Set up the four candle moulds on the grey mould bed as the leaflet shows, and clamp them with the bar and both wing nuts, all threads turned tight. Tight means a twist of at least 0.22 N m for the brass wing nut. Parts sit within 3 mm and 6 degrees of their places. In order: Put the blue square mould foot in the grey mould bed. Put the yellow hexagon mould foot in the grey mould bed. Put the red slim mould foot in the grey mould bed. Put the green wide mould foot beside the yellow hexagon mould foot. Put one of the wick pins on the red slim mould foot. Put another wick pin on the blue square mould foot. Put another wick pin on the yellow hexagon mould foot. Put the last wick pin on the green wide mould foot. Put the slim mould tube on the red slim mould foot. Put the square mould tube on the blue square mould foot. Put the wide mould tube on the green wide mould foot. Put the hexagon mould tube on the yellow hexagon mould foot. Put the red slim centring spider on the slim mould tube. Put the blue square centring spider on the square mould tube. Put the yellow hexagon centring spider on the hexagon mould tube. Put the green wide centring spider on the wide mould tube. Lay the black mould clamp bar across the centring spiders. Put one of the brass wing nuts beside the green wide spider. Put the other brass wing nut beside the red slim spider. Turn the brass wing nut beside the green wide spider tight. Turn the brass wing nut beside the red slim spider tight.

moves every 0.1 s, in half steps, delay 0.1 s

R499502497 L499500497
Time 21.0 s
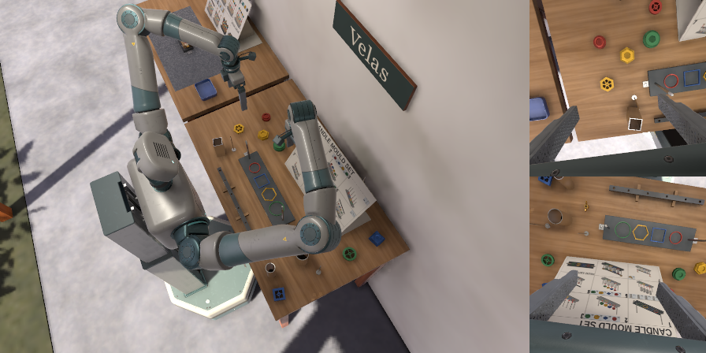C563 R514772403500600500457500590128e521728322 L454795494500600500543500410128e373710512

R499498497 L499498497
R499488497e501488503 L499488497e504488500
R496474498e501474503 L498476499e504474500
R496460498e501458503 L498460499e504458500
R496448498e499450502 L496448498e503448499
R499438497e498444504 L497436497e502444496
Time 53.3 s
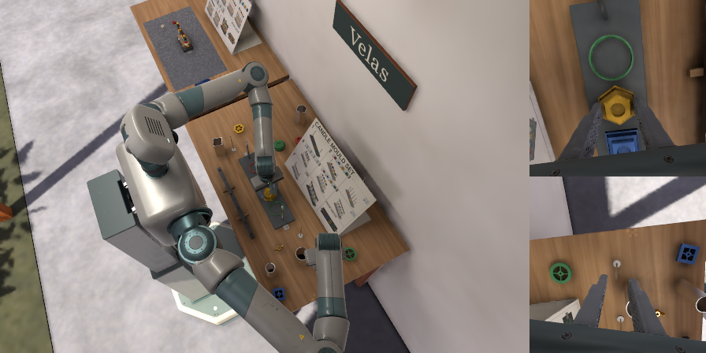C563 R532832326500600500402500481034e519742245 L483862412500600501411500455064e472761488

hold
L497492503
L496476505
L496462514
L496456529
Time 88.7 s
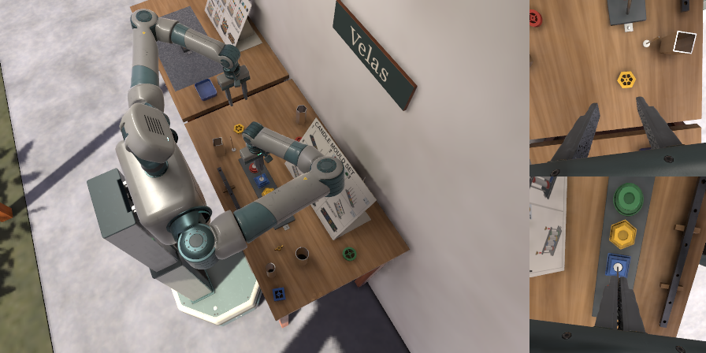C563 R475834429501600500410500456003e533744372 L451817507500600500410500456060e372732531

hold
hold
R499502497500500500521 L512496488496500500496
R499500497 L528490475489498500500
R502486494 L550482459483496499500
R507470488 L568476444477494499500
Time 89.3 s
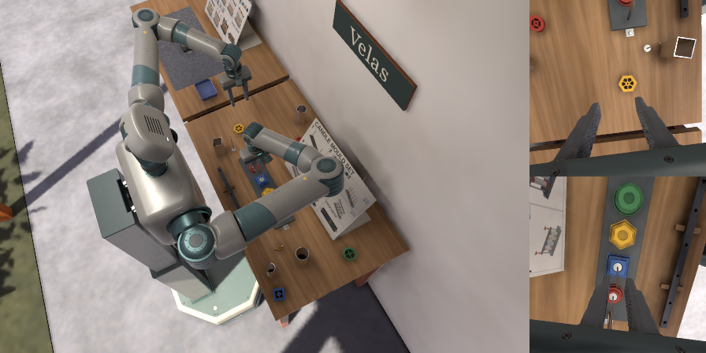C563 R475834429501600500410500456024e533744372 L455816504500600495411498455056e376731531

R519460471 L586468430470492498500e582474502
R529462452500500500536 L597464422467490497500e590476499
R547468427 L603460418465490496500e589476497
R558474410 L604460416465490496500
R568480397 L603460418465490496500
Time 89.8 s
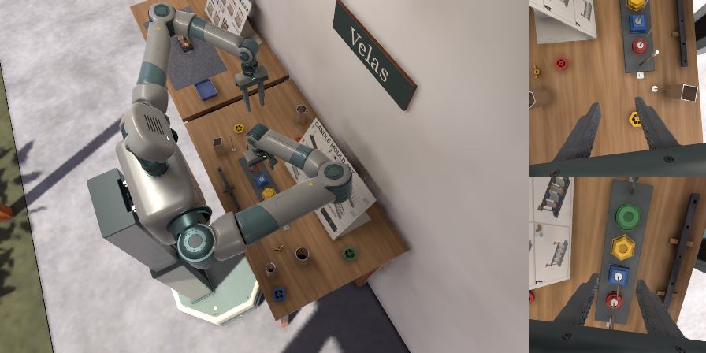C563 R481827420501600500410501456060e537738364 L473809490502597474414489451056e390726532

R570480393 L605458419463490495500
R573480392e535472363 L605458419463490495500e586504487
R571480391e526470359 L605458419462492497500e587506485
R571482391e518474357 L603458418464490498500
R572484389e511478348 L603458418465490496500
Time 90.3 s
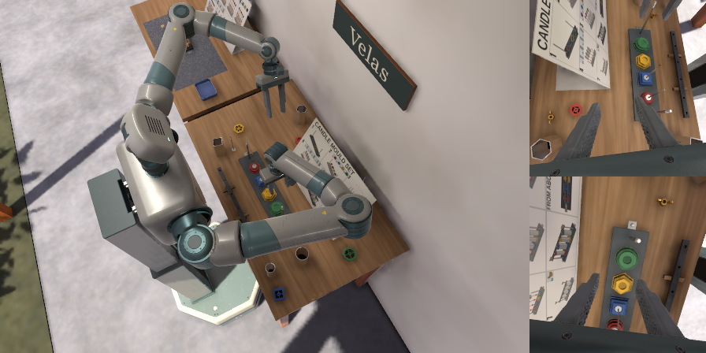C563 R497822398500600501410501456060e546733335 L496800473507586449417477450056e409726529

R573486390e501484350 L605458419463490495500
R573488390e493486345 L604458421463490495500
R573490392e483488351 L606464421463490495500
R570492393e474492352 L606474419463490495500
R563490403e470494367 L608482420463490495500e581580468
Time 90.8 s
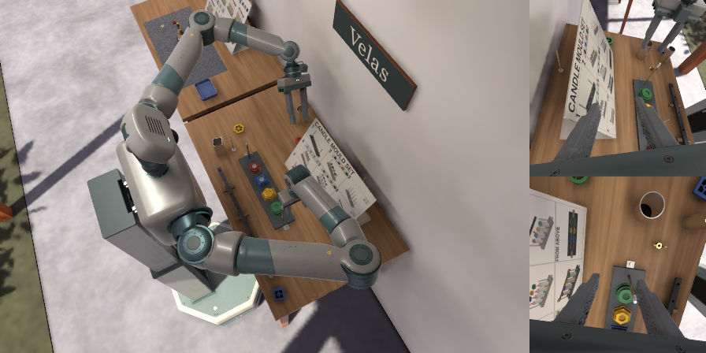C563 R515819372500600501410500456060e544729295 L522791454513567427420464452056e431733523

R554492414e469496389 L608488420463488495500e579604462
R543494436 L608494422462488497500e577620453
R530496456498502499500 L606496426462488497500e577622442
R515500476 L595504432465490496500e570612439
R505500489 L579512443471490496500e558594442
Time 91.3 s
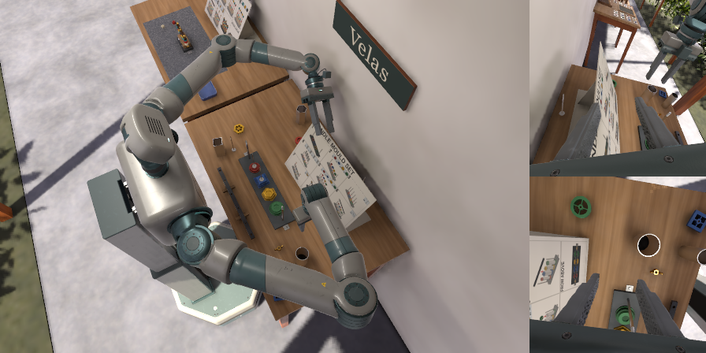C563 R524817359500600500410500456060e539729278 L546789438520545413422453458056e448756512

R499500497500500500500 L555520458480492496500e542574453
L533524475488494497500e526556465
L514520488e514538478
L503512497496498498500e507520488
R498502499 Le505510493
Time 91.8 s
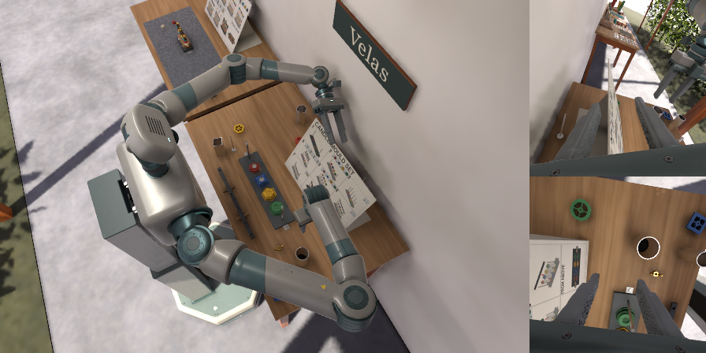C563 R524817358500600500410500456060e539729277 L554792432524536410423450460056e453766506

hold
R498502499
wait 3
R497500503 L496500500
hold
hold
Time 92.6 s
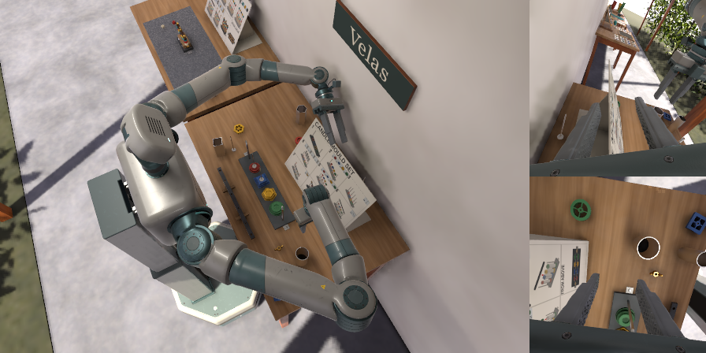C563 R524817358500600500410500456060e539729277 L554793432524535410423450460056e453768506

hold
hold
L498516499
L498532499
L497546501
R498502499 L497548501
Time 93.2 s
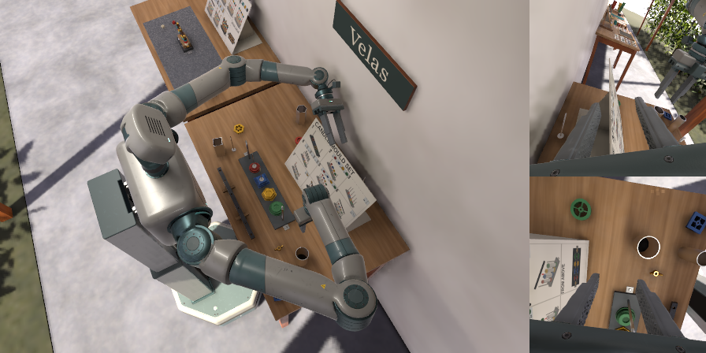C563 R524817358500600500410500456060e539729277 L554796432524535410423450460056e453770505

L497544501
L496536498
L496522498
L498510499503500499500
hold
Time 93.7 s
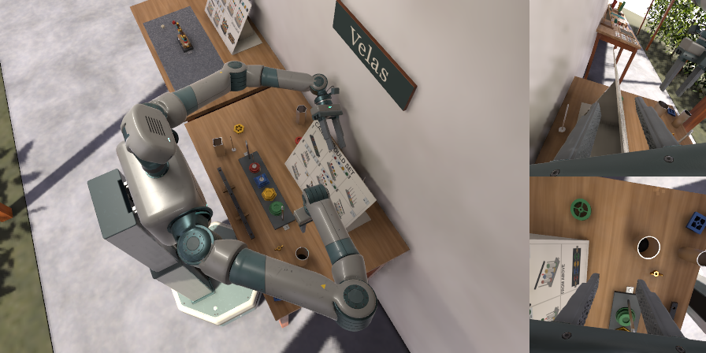C563 R524817358500600500410500456060e539729277 L554803432524535409423450460056e452774504

L498502499502500501460
L496502500500500500460
L496502500500500500460e504492500
L496500500500500500474
hold
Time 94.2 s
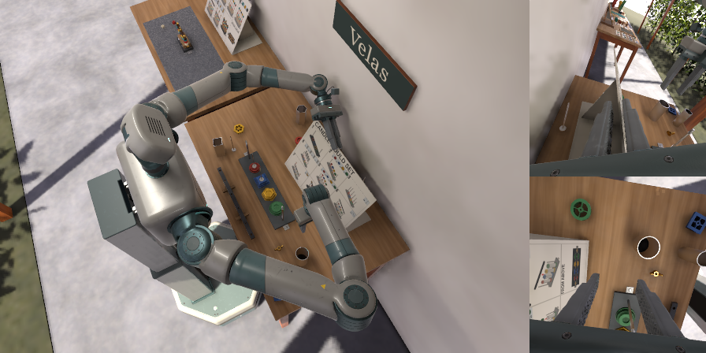C563 R524817358500600500410500456060e539729277 L553803432524536410423451460004e452773504

hold
hold
hold
L490498493
L480498487501498498500
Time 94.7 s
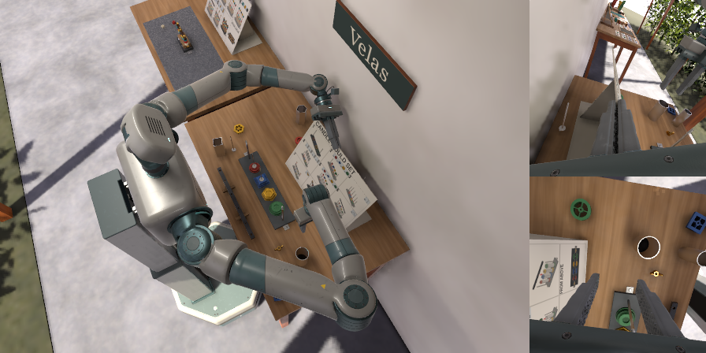C563 R524817358500600500410500456060e539729277 L553804432524535410423450460002e452773504

L470498483
L466498483
L465500485
L467500486
L471504487
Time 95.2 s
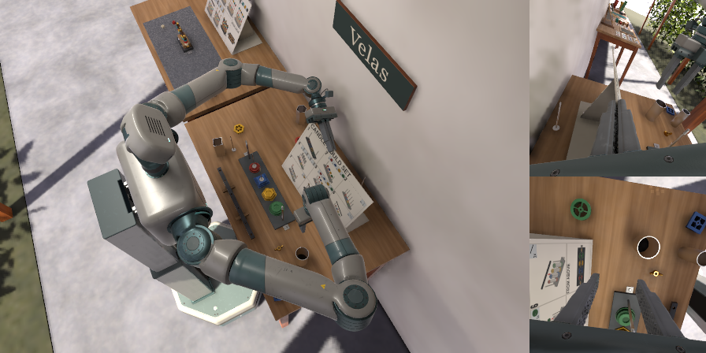C563 R524817358500600500410500456060e539729277 L548803429526536410423451459002e448774507

L477504488
L483504493
L491504496500502500540
L496502498500502500540
L498500499500500500536
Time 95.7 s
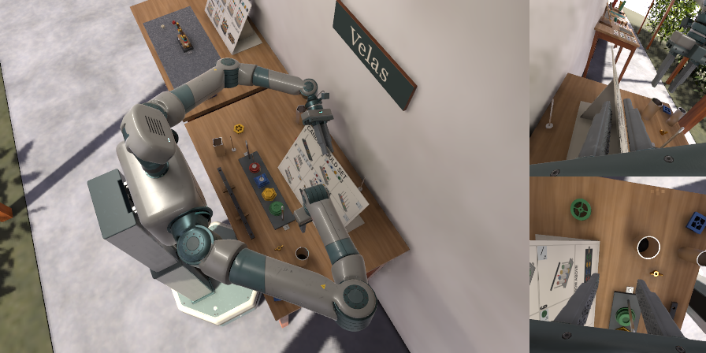C563 R524817358500600500410500456060e539729277 L544804427525536410423451459043e445775509

hold
hold
L496488498
L498474499e507480503
L498456499e506470507
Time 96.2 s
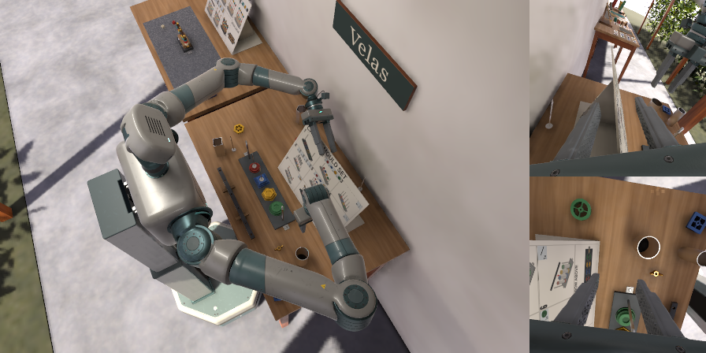C563 R524817358500600500410500456060e539729277 L544803427525536410423451459056e445775509

L497448501e508468508
L496452498e507474505
L496462498e507480503
L498478499
hold
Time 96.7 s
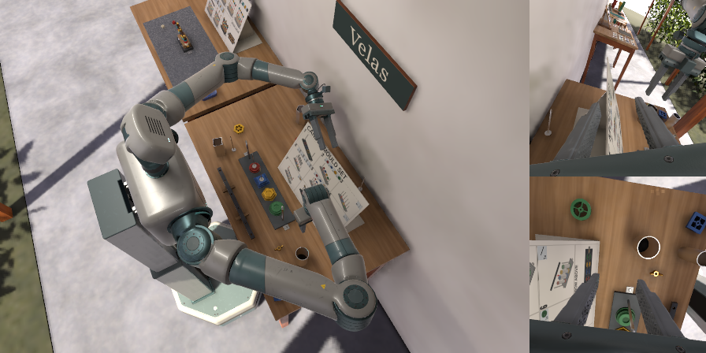C563 R524817358500600500410500456060e539729277 L544793427525536410423451459056e445769511

hold
hold
hold
R504494506500506500474 L489490506503502499504
R513488516500512500500 L476478516507502499500
R528476532502522501500 L452476536517504501500
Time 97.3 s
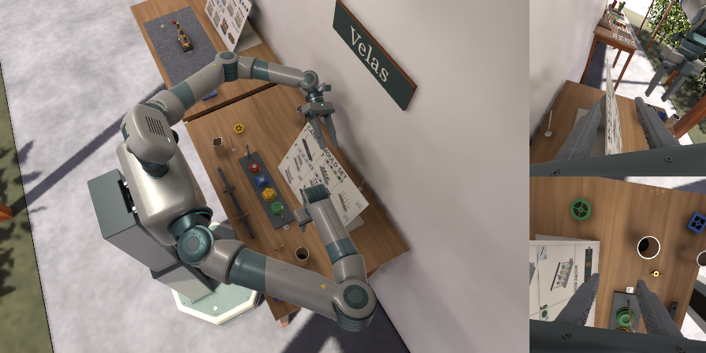C563 R524817359500600500410500457045e539729277 L544792428525536410423451459058e445768511

R538468543502530501500 L428486556525508502500e454442541
R548460551504538502500 L407496573533510503500e443432547
R552456555504544500500 L394504585538512503500e431428549
R557454559504546500500 L388508589541512505500
R557452559504546500500 L387512591541512505500
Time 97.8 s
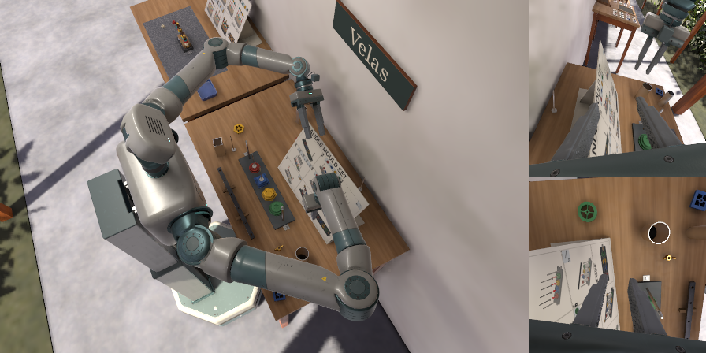C563 R534809369499600502402500482034e541724285 L527789442519555419421459454060e430753523

R559452560504546500500 L387518591541512505500
R560452558505546498500e507472549 L389526592541512505500e425452529
R560456558503546497500e508472553 L389534592541512505500e426458525
R560460558503546497500e507474555 L391544590541512507500e428466521
R559472560505546498500e508484558 L392550589541512507500e428478517
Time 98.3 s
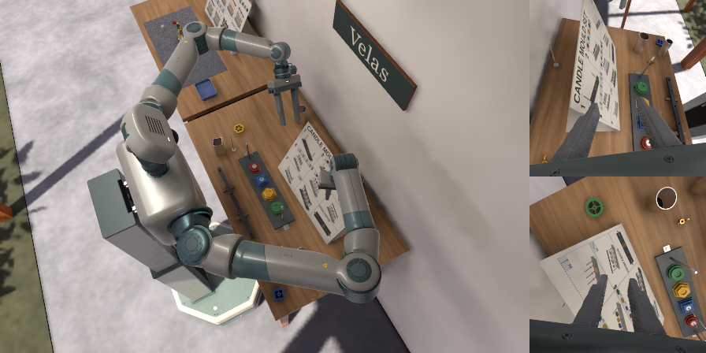C563 R546799381500600505401500514034e542720293 L506793460513575436419471450060e416745529

R560484558505546498500 L394552589540512504500e426484514
R560496558505546498500 L394550589540512504500e425486511
R560500558503546497500 L394550589540512504500
R560502558504546495500 L394548589540512504500
R559504556504546495500 L396548590540512504500
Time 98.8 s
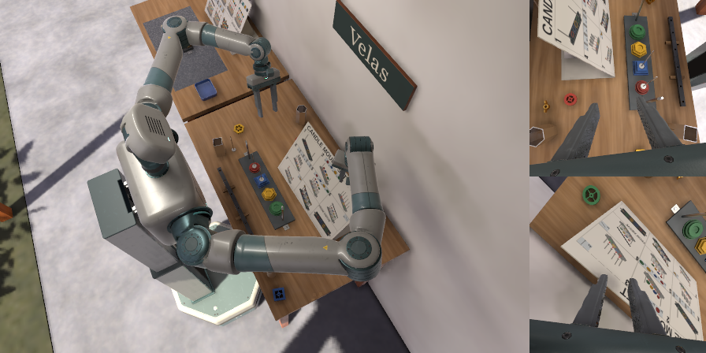C563 R559795394503600507412500547034e544718305 L483804479506591460415484450060e397741532

R559516556504544495500 L396546590540510504500
R556534552504544495500 L399546587540510504500
R553566549503540497500e507534570 L404542581537510505500
R548594545502536496500 L417536571533510503500
R546614539502534496500 L436526553525506502500
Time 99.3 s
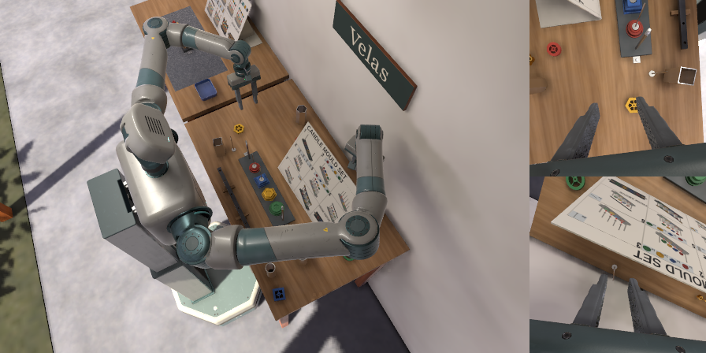C563 R573802407508599507434500575034e546723323 L459814501501599490411497454060e375742532

R541622537502532494500 L456520538517504501500
R537614531502528494500e500568561 L474510519510502502500
R532600527502524494500e497562553
R524576519503518497500e496544544
R517554512503512497500e497532532
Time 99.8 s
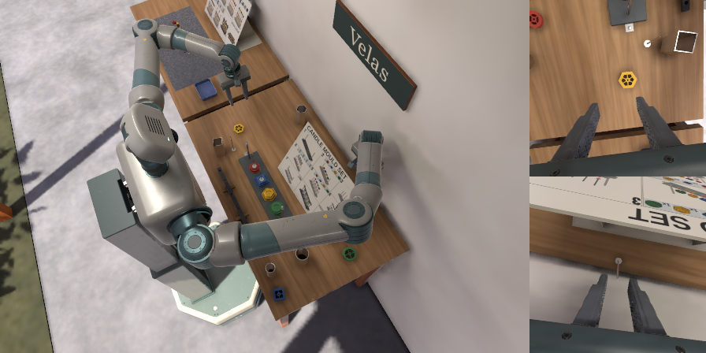C563 R582826415512599505452501588034e546737335 L452817507500600500410500456060e370742531

R508530506501506498500e497520518
Re498514510
hold
L499502497
hold
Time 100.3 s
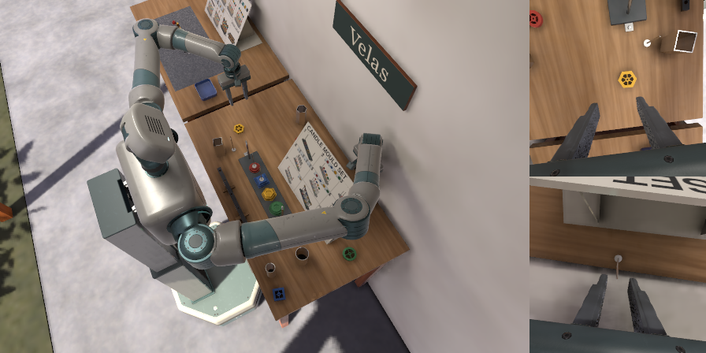C563 R583831417512599505456501590034e546740337 L452817507500600500410500456060e370742531

hold
hold
R498502495 L500500496
R499502493 L502500494
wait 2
R499500497 L499502497
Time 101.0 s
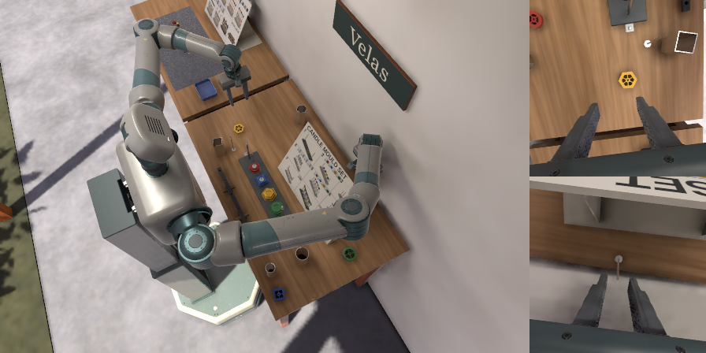C563 R583831417512599505456501590034e546740336 L452817507500600500410500456060e371742531

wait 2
R499514497503502499500
R501528498
R499542497
R501544498502500501500
R499542497
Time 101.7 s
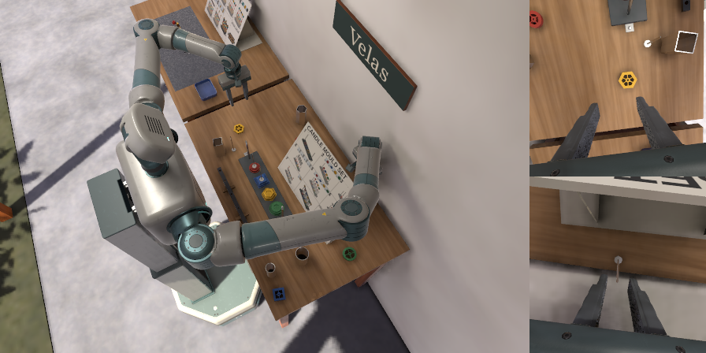C563 R584835417513599506456500590034e546742336 L452818507500600500410500456060e371742531

R499534497
R499522497e498508510
R499512497500500500466
hold
R499502497
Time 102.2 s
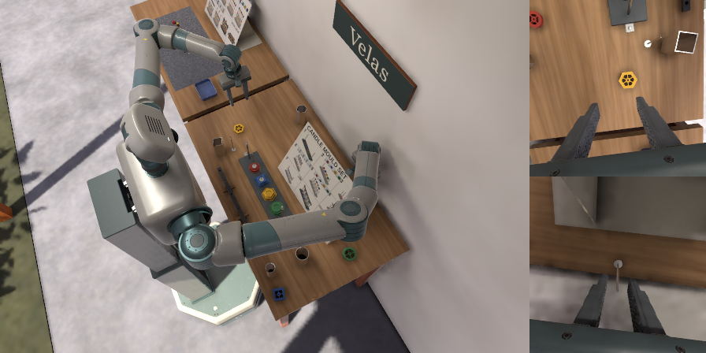C563 R584841417512599507456499590019e545746337 L452818507500600500410500456060e371742531

hold
hold
R497484497
R494464498500498500500
R488430497501494498500
R477406497500490500500
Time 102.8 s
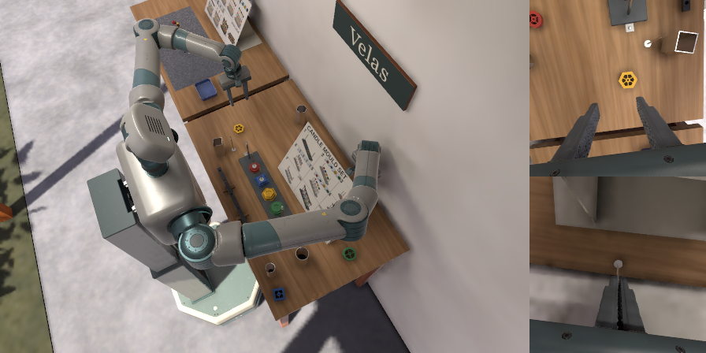C563 R583838417512599507456499590003e546742336 L452818507500600500410500456060e371742531

R467386497500486500500e502430475
R459376495499484502500e500424476
R454372495499480502500e496418474
R452370495499480502500e493422475 L499500497
R452370495499480502500e491424481
